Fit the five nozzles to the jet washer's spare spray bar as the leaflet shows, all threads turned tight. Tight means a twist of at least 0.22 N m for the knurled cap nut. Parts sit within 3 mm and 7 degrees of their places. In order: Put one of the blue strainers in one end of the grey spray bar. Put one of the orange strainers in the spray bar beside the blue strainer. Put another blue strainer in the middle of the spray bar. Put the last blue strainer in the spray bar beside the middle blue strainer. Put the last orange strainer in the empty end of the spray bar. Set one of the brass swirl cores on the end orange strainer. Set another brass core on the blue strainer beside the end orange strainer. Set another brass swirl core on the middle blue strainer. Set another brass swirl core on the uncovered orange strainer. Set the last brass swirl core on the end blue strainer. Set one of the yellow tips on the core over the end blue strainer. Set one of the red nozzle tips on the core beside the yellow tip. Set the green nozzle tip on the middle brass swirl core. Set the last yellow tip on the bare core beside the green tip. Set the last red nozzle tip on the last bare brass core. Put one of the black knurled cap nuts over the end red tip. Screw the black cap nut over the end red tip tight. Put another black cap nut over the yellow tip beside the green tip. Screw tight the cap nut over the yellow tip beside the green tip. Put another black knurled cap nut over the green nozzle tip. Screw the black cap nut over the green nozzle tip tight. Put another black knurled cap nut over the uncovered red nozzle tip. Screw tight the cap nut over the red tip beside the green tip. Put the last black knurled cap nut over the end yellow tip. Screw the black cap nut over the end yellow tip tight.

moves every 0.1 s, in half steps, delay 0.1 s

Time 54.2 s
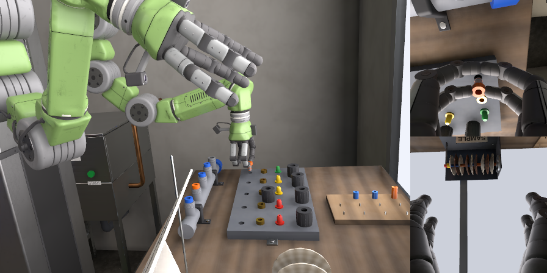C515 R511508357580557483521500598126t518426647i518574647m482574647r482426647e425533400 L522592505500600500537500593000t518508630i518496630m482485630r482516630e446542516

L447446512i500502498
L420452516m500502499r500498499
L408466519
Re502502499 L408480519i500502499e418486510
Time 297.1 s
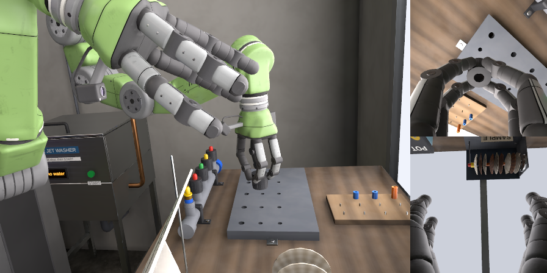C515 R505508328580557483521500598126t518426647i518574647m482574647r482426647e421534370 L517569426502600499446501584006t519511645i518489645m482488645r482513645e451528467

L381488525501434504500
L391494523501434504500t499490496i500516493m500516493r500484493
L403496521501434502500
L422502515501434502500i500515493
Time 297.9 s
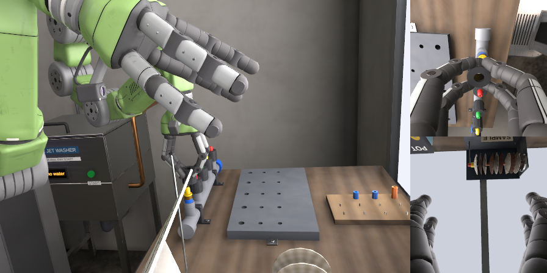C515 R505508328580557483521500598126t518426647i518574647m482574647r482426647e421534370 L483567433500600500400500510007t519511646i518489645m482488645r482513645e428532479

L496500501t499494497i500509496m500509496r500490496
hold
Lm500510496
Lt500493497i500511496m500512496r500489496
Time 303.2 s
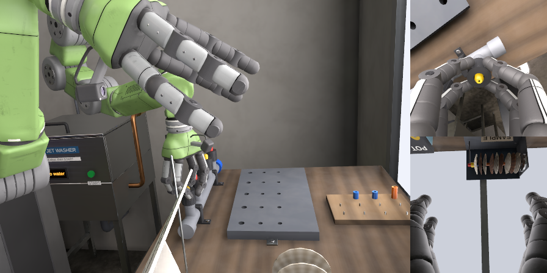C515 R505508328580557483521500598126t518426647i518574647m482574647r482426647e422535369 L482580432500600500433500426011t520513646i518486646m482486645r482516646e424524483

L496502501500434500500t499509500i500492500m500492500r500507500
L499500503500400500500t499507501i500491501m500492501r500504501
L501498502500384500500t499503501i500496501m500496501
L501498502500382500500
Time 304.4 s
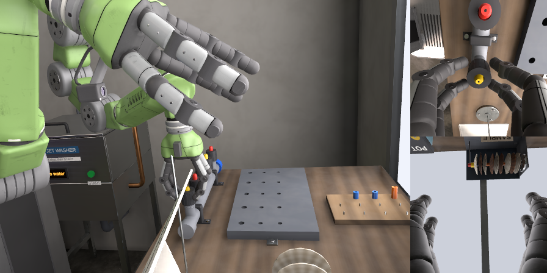C515 R505508328580557483521500598126t518426647i518574647m482574647r482426647e422535369 L482580432500600500600500507028t518522647i518478647m482478646r482522647e425537481

L499500503500382500500
L499500503500382500500e501508497
L499500503500382500500
L498500501500382500500e504502499
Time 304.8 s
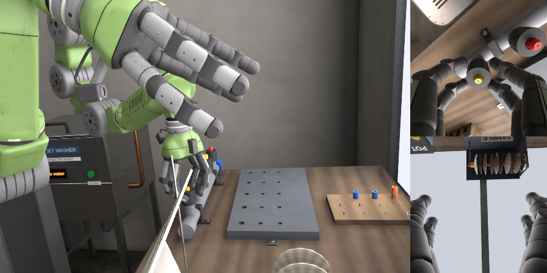C515 R505508328580557483521500598126t518426647i518574647m482574647r482426647e421534369 L482580433500600500559500580028t518522647i518478647m482478646r482522647e426540481

L498500501500382500500e504500499
L498498501500384500500e504498499
L499498503498382501500e502500499
L499498503500382500500e502500499
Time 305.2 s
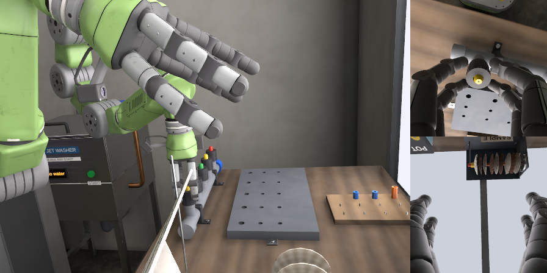C515 R505509328580557483521500598126t518426647i518574647m482574647r482426647e421534370 L482580432500600500477500597028t518522647i518478647m482478646r482522647e426540481

L499500503500382500500e502500499
L498500501500390500500e502500499
L499498503499430498500
L499498503499474498500
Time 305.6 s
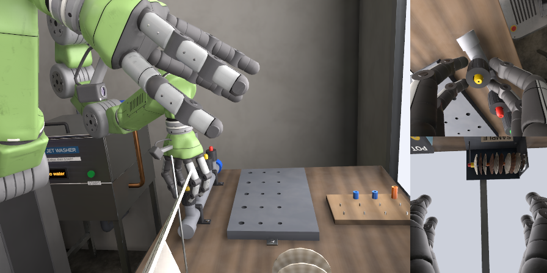C515 R505508328580557483521500598126t518426647i518574647m482574647r482426647e421534370 L482580432500600500418500558028t518522647i518478647m482478646r482522647e426540480

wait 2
L498500501500500500500t500497500i500503500m500502500r500497500
Lt500495500i500505500m500508500r500495500
Lt500495500i500505500m500510500r500495500
Lt500495500i500505500m500505500r500495500
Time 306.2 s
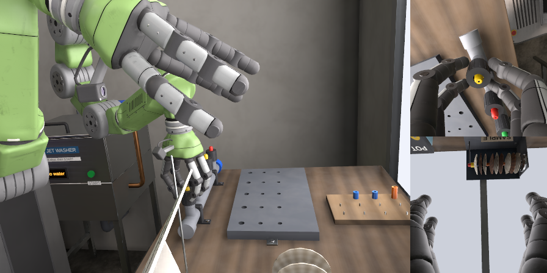C515 R505508328580557483521500598126t518426647i518574647m482574647r482426647e421534370 L482580432500600500417500556021t518518647i518481647m482482647r482518647e426541480

Lt500495500i500505500m500504500r500495500
L499498503500508500500t500499499i500502499m500502499r500498499
L499500503500546500500t500495497i500509496m500511496r500491496
L499500503500588500500t500490495i500515493m500518492r500485493
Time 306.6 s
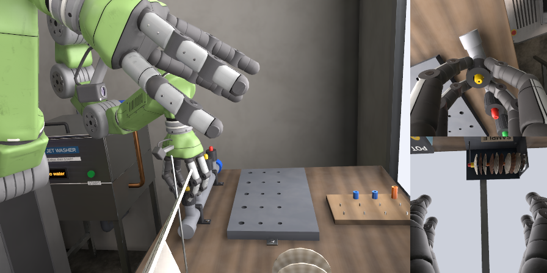C515 R505508328580557483521500598126t518426647i518574647m482574647r482426647e421534370 L482580432500600500418500558014t518515647i518485647m482485647r482515647e426540480

L498498501500608500500t500489496i500517493m500518492r500483493
L496498501500612500500t500487495i500520491m500521490r500480491
L497498503500614500500t500486493i500522489m500523488r500477489
L497498503500614500500t499485493i500524488m500524487r500476488
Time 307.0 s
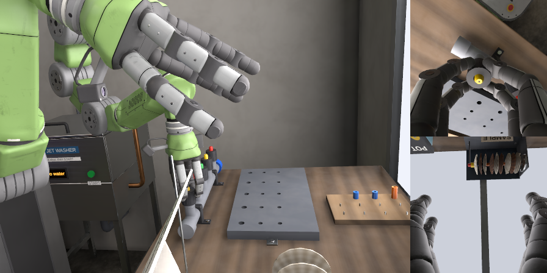C515 R506509328580557483521500598126t518426647i518574647m482574647r482426647e421534370 L482580432500600500476500597009t519512645i518487645m482489646r482512645e426538481

L496498501500614500500t499487494i500523489m500523488r500478489
L497496503500614500500i500522489m500521489r500480490
L497496503500612500500t499488495i500521490m500520490r500481491
L497498503500612500500t499489495i500520491
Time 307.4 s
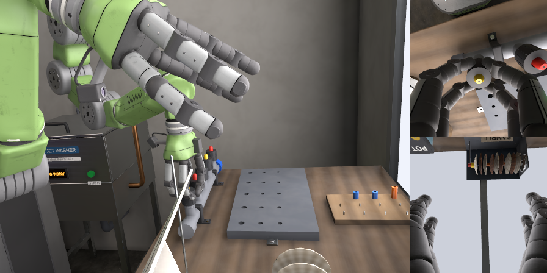C515 R506509328580557483521500598126t518426647i518574647m482574647r482426647e421534370 L482581432500600500565500576008t519511645i518487645m482490645r482511645e425533482

L497498503500614500500i500519491m500519491r500482491
L497498503500614500500m500518491
L499498503500612500500t499489495m500517492r500483492
L499498503500612500500t499490495i501518492e502496499
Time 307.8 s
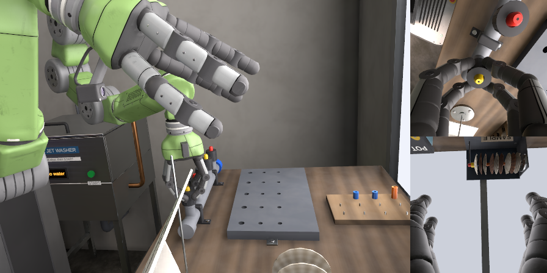C515 R505508328580557483521500598126t518426647i518574647m482574647r482426647e421534370 L482581432500600500600500504008t519512645i518487645m482490645r482511645e424529482

L499498503500614500500i501518492r501483492e502502499
L499498503500614500500i501518492m501516492r501483492e500502500
L499498503498614501500e500500500
L499498503498612501500t498489495i501519491m501517492r501483492e500500500
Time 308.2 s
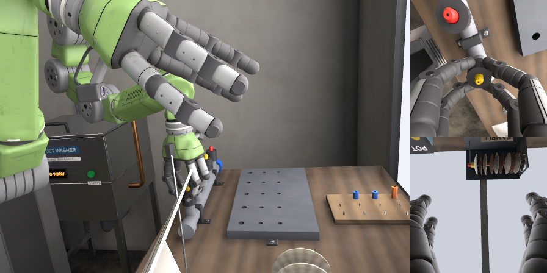C515 R505508328580557483521500598126t518426647i518574647m482574647r482426647e421535369 L482581432500600500570501429009t520512645i518487645m482490645r482511645e424530482

L499498503500612500500e502502499
L499498503499614498500
L498498501500614500500
L498498501500614500500
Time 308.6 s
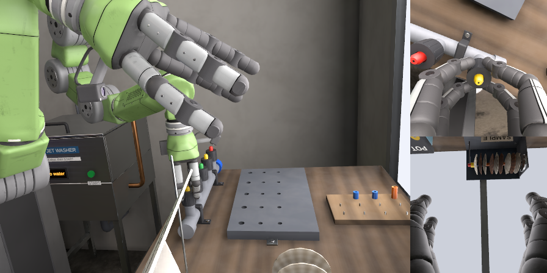C515 R506508328580557483521500598126t518426647i518574647m482574647r482426647e422535369 L482581433500600500495500400009t519512645i518487645m482490645r482511645e424528482

L498498501500614500500i501519491m501518491r501483492
L498498501498614501500
L498498501500612500500i501519491m501518491r501483492
L498498501500604500500i501519491m501518491r501483492
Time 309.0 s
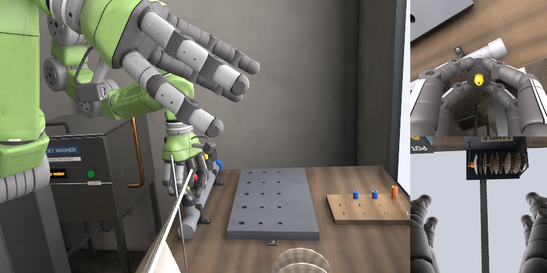C515 R506508328580557483521500598126t518426647i518574647m482574647r482426647e422535369 L482581433500600500423500437008t519512645i518487645m482490645r482511645e424525483

L498498501500568500500i501519491m501518491r501483492
Li501519491m501518491r501483492
Li501519491m501518491r501483492
L498496501500500500500i501519491m501518491r501483492
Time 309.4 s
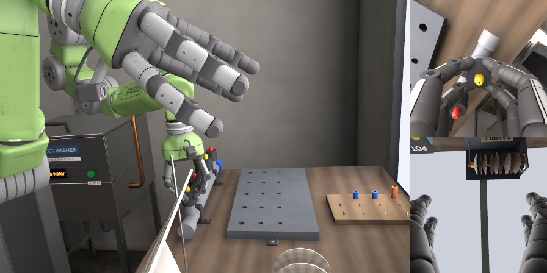C515 R506508328580557483521500598126t518426647i518574647m482574647r482426647e422535369 L482581433500600500404500472009t519512645i518487645m482490645r482511645e424524483

Li501519491m501518491r501483492
Li501519491m501518491r502483492e502536499
Li502519491m502518491r502483492e502536499
Li502519491m502518491r502483492
Li502519491m502518491r502483492
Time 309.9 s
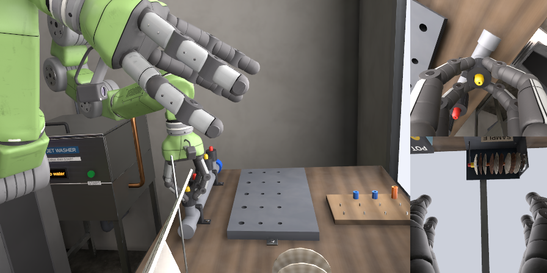C515 R506508328580557483521500598126t518426647i518574647m482574647r482426647e422535369 L482581433500600500404500472008t519512645i518487645m482490645r482511645e424527482

Lt499492496i501514494m501513494r501487494e500508500
Lt500497499i500505498m500505498r500495498
Lt500501500i500499500m500499500r500501500
Lt500501500i500499500m500499500r500501500
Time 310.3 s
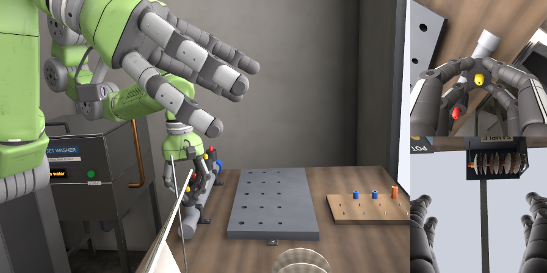C515 R505508328580557483521500598126t518426647i518574647m482574647r482426647e422535369 L482581433500600500404500472011t520513645i518486646m482488646r482513646e424528482

L498498501500498500500t500502500i500499500m500499500r500501500
L498498501500488500500t500502500i500499500m500498500r500501500
L498498501500470500500t499506500i500495500m500493500r500506500
L498500501500434500500t499508501i500493500m500491500r500508500
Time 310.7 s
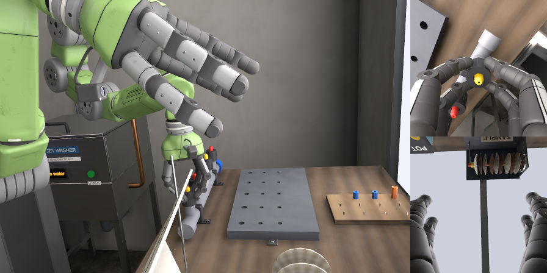C515 R505508328580557483521500598126t518426647i518574647m482574647r482426647e422535369 L482581432500600500407500462017t519516645i518483646m482485646r482516646e424528482

L498500501500400500500t499505501m500491500
L499500503500384500500i500497501m500496501r500503501
L499498503500380500500
L497500503500378500500
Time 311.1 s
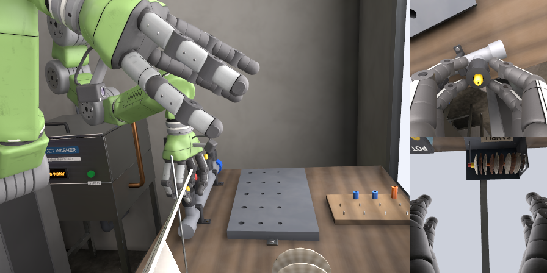C515 R505508328580557483521500598126t518426647i518574647m482574647r482426647e422535369 L482581432500600500462500407028t518521646i518478647m482477647r482522647e425532482

L499500503500378500500m500501500
L499500503500378500500
L498498501500380500500t500501500
L498498501500380500500
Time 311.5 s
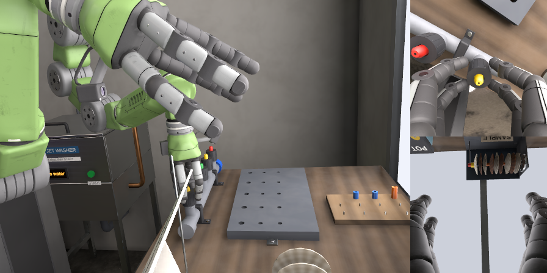C515 R505508328580557483521500598126t518426647i518574647m482574647r482426647e422535369 L482581432500600500548500412028t518522646i518478647m482478647r482522647e426537481

L498500501500380500500
L499500503502380499500
L499500503502378499500e503506497
L498500501500378500500e502496499
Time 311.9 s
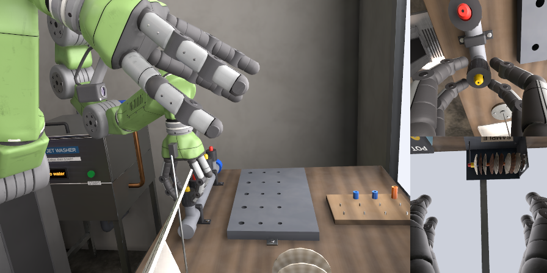C515 R506508328580557483521500598126t518426647i518574647m482574647r482426647e421534369 L482581433500600500598500483029t518522646i518478647m482478647r482522647e426541481

L498498501498380501500
L499498503500380500500e504504499
L499498503500378500500e502498499
L499500503500380500500e502498499
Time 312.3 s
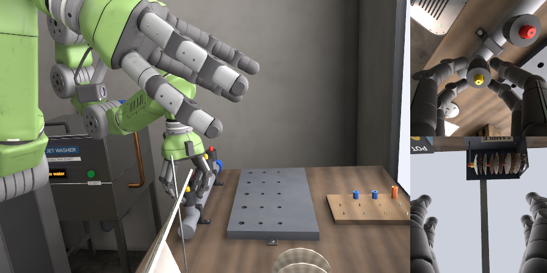C515 R505508328580557483521500598126t518426647i518574647m482574647r482426647e421534370 L482581432500600500576500565029t518522646i518478647m482478647r482522647e426541481

L499500503500380500500e502500499
L498500501500378500500e502500499
L498498501500378500500e502500499
L499498503500378500500e502500499
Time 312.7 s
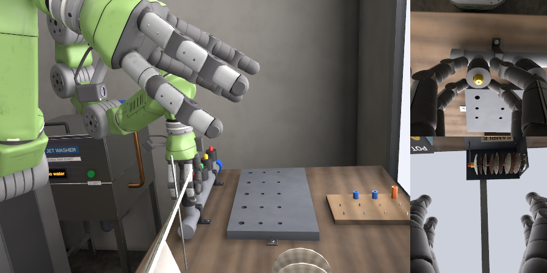C515 R505509328580557483521500598126t518426647i518574647m482574647r482426647e421534370 L482581432500600500497500600029t518522646i518478647m482478647r482522647e426541480

L499498503500378500500e502500499
L499500503500380500500e500500500
L498500501499388498500e500500500
L498498501499428498500
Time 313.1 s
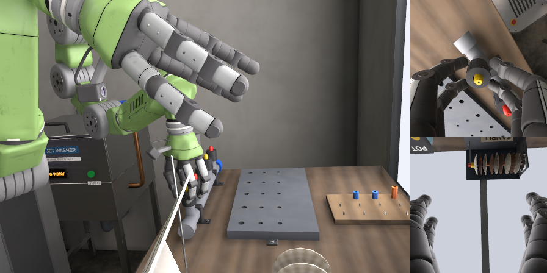C515 R505508328580557483521500598126t518426647i518574647m482574647r482426647e421534370 L482581432500600500422500563029t518522646i518478647m482478647r482522647e426541480

hold
L499500503500496500500
L499500503
Lt500498500i500503500m500503500r500497500
Lt500492500i500505500m500506500r500495500
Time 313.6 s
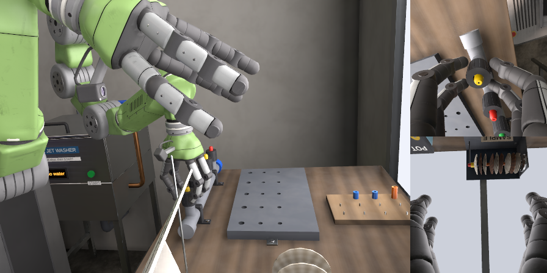C515 R505508328580557483521500598126t518426647i518574647m482574647r482426647e421534370 L482581432500600500415500553029t518522646i518478647m482478647r482522647e426541480

Lt500490500i500505500r500495500
Lt500495500i500505500m500506500r500495500
Li500505500m500505500r500495500
Lt500497499i500503499m500504499r500496499
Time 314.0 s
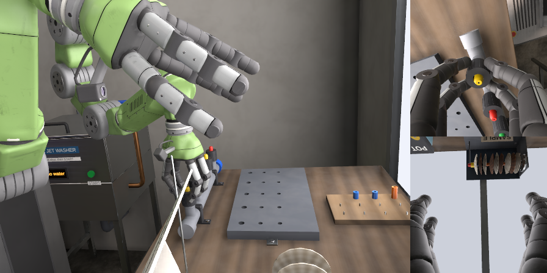C515 R505508328580557483521500598126t518426647i518574647m482574647r482426647e421534370 L482581432500600500415500553016t518515647i518483647m482484647r482516647e426541480

L499500503500506500500t500492497i500509496m500510496r500491496
L499500503500546500500t500489495i500513494m500514493r500487494
L499498503500588500500i500513495m500514494
L498498501498608501500m500512495
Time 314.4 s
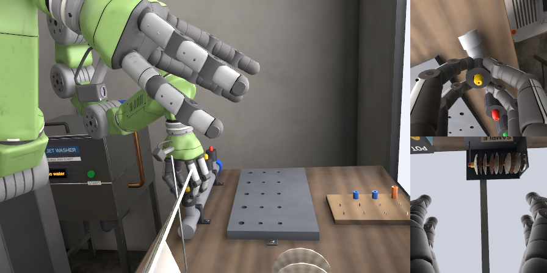C515 R506509328580557483521500598126t518426647i518574647m482574647r482426647e421534370 L482581433500600501429500570010t519512646i518487645m482487646r482512645e426540481

L498498501498612501500t499490496i500514494m500515493r500487494
L499498503500614500500t499488495i500516493m500517492r500484493
L498496501500614500500t499487494i500518492m500519491r500482492
L498496501500614500500i500518491
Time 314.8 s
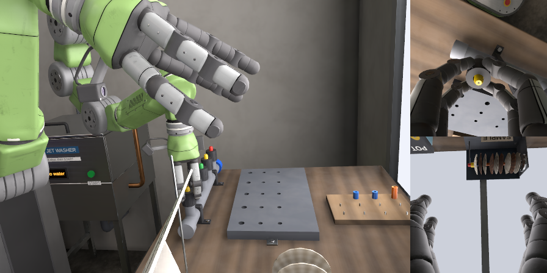C515 R506508328580557483521500598126t518426647i518574647m482574647r482426647e421534370 L482581433500600500493500600009t519512645i518487645m482487646r482512645e426537481

L498498501499614498500r500483492
L498496501499614498500t499488495i500517493m500518492r500484493
L499496503500612500500
L499498503500612500500
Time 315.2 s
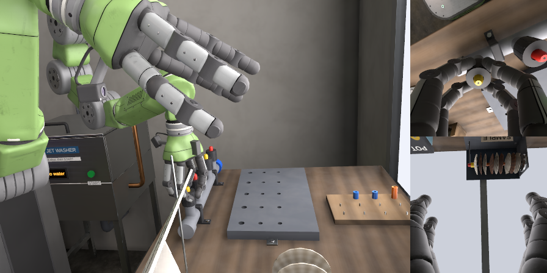C515 R505508328580557483521500598126t518426647i518574647m482574647r482426647e421534370 L482581432500600500576500564008t519511645i518488645m482488645r482511645e425533482

L499498503500612500500t499489495i500515493m500516492r500485493
L497498503500614500500t499490495m500516493r500486493
L497498503500614500500t499490496i500514494m500515494r500487494e500492500
L499498503500612500500i500513494e500502500
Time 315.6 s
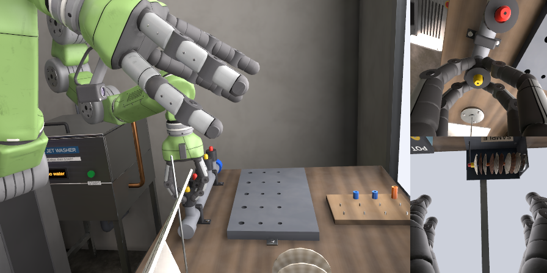C515 R505509328580557483521500598126t518426647i518574647m482574647r482426647e421534370 L482581432500600500599500487008t519511646i518488645m482488646r482511645e424530482

L499498503500612500500t499490496r500487494
L499498503500614500500m500514493e500498500
L499498503498614501500t499491496m500514494r500488495e500502500
L499498503498614501500i500512495m500513494e500500500
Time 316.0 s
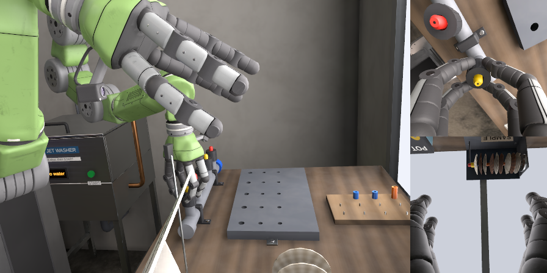C515 R505509328580557483521500598126t518426647i518574647m482574647r482426647e422535369 L482581432500600501557500418008t519512646i518488645m482488646r482512645e424530482

L499498503500614500500e500498500
L499498503499612498500
Re498500501 L499498503500612500500e500504500
L499498503500614500500
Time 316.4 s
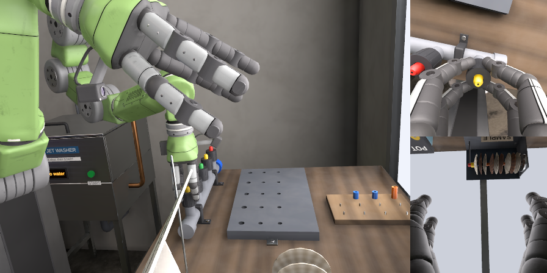C515 R505508328580557483521500598126t518426647i518574647m482574647r482426647e421534369 L482581432500600500479500402008t519512646i518488645m482488646r482512645e424530482

L499498503500614500500
L499498503500614500500
L499498503500606500500
L499498503500568500500
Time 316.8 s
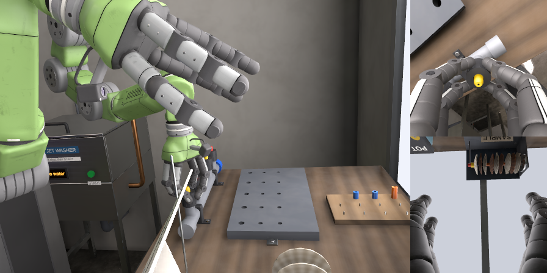C515 R505508328580557483521500598126t518426647i518574647m482574647r482426647e421534370 L482582432500600500414500450008t519512646i518488645m482488646r482512645e424527483

hold
Lt499493497i500510496m500511496r500491496
Lt499494498i500507497m500508497r500493497
Lt499494498
Lt499498498i500503498m500504497r500497498
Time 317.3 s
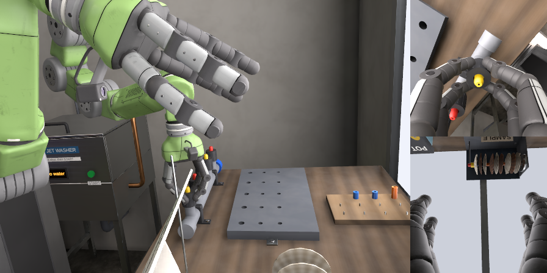C515 R505508328580557483521500598126t518426647i518574647m482574647r482426647e421534370 L482582432500600500405500468010t519513646i518487645m482487646r482512645e424526483

Lt499504500i500496500m500497500r500504500
Lt500509501i500492501m500492501r500509501
L499498503500498500500t500509501i500491501m500491501r500509501
L499498503500488500500r500508501
L498500501500472500500t500502500i500497501m500497500r500503501
